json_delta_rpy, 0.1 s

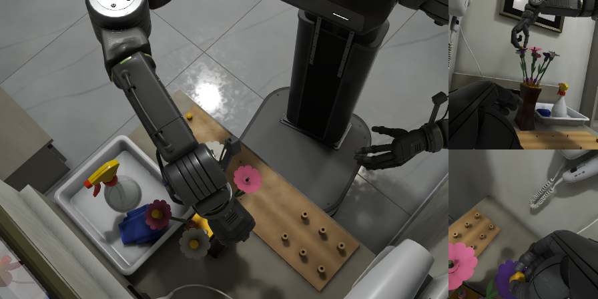R 528 57 1096, -12 -31 -94, 22 92 -33, 8, tips 14 32 103, 18 54 104, 3 52 103, -8 34 55, -18 33 50. L 196 201 925, 15 -87 -47, -91 6 -40, 81, tips 13 11 103, 17 -89 104, 3 -90 106, -11 -90 102, -24 -88 86. Base. Camera 687 201 1912, -29 -25 -92, -52 85 -6

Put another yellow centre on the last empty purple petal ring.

{"right": {"grip": 0.11, "thumb": {"thumb_x": -1.0, "thumb_y": -1.1, "thumb_z": 0.1}, "index": {"index_x": 0.1, "index_y": 2.2, "index_z": 0.2}, "middle": {"middle_x": -0.1, "middle_y": 2.1, "middle_z": 0.2}}}
